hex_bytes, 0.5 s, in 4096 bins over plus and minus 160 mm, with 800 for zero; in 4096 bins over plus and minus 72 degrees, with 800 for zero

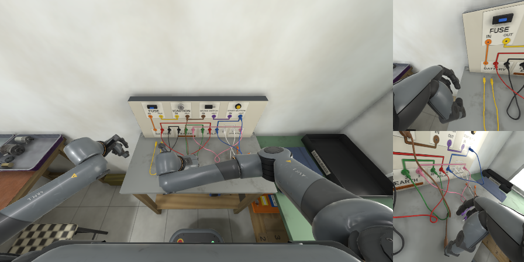R -45 609 303, -15 98 16, 91 8 40, 51, tips 17 -2 124, 27 87 123, 6 44 75, -13 40 67. L -329 532 342, 36 92 13, 57 -11 -82, 10, tips 17 -28 108, 26 -65 109, 6 -44 75, -13 -40 67. Base. Head 0 49. Camera 700, 0 75 66, 100 0 0

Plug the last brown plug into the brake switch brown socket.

73F6FF8488FD81A4A0C878059087357EC709772800800800800800800800800800800800800E4C800800800800800800800800800800800800800800800800800
